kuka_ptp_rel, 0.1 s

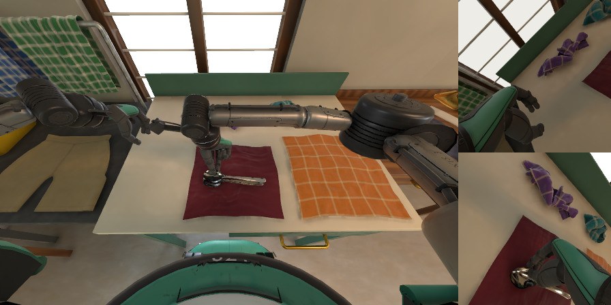R joints 82 15 -89 107 65 -101 98, 356 46 890, -42 -6 -91, 90 -19 -40, 0, tips 15 40 124, 24 51 126, 6 54 125, -10 43 56, -22 42 50. L joints 34 84 -33 130 60 -59 39, 445 275 945, 0 0 -100, -98 18 0, 30, tips 15 -24 124, 24 -69 125, 7 -70 125, -10 -40 66, -21 -39 59. Torso joints 259. Base. Head 0 48. Camera 124 0 1302, 58 0 -81, 0 -100 0

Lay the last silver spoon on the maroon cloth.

R: PTP_REL {A1 -0.14, A2 -0.04, A3 -0.14, A4 -0.07, A5 -0.17, A6 0.13, A7 0.03}
L: GRIP(30.1)
